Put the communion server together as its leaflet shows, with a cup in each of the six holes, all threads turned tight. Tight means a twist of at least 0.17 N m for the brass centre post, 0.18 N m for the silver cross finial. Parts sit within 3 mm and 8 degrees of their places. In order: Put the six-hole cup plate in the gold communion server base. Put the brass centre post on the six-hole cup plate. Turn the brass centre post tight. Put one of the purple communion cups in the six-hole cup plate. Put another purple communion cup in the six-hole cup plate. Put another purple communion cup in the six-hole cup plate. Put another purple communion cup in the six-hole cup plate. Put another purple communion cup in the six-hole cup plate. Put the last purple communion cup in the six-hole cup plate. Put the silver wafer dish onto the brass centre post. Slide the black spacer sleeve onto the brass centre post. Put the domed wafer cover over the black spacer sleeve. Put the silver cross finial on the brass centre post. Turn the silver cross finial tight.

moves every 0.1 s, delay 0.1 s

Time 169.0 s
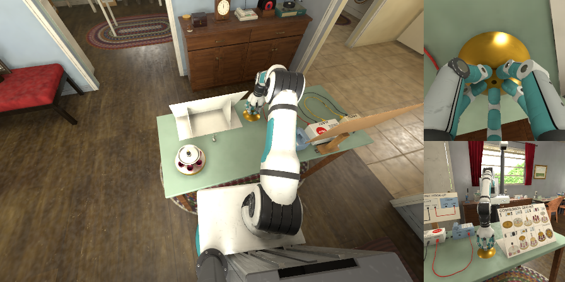C558 R567697431500600500454500589020t500481645i517494645m511515645r490514645l482494645e554577344

R495481457499493500500
R492484450500492500500
R489484450500492500500
R482483453499490500500
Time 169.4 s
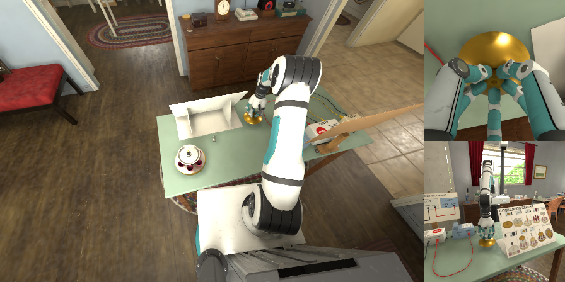C558 R564689413500600501445499584020t500481645i517494645m511515645r490514645l482494645e552559333

R475483457499488500500
R468482462499486500500
R463481466499485500500
R460480470500484500500
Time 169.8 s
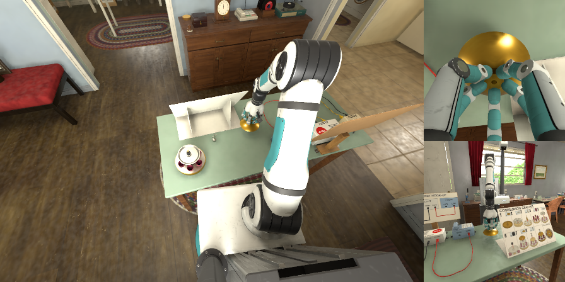C558 R553682396500600500431500572020t500481645i517494645m511515645r490514645l482494645e545547321

R459481472500483500500
R458481474499482500500
R458481477499481501500l516508490
R458482479499481501500
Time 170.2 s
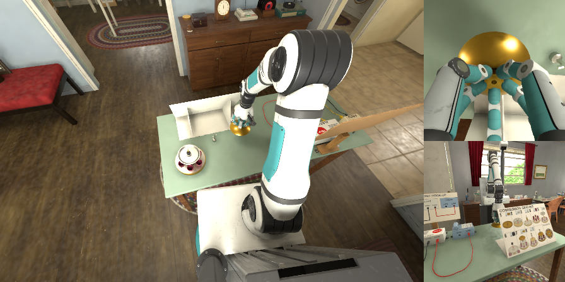C558 R535674385501600501415500552020t500481645i517494645m511515645r490514645l482494645e538539310

R458483480499482500500
R459483480500482500500
R460484480500482501500
R461485480499482501500
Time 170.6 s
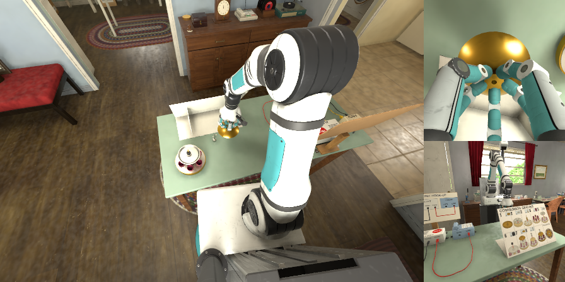C558 R517667376501600501404501527020t500482645i517494645m511515645r490514645l482494645e533535301

R461486480499482501500
R462487479500482501500
R462488478500481501500
R463491477500481500500
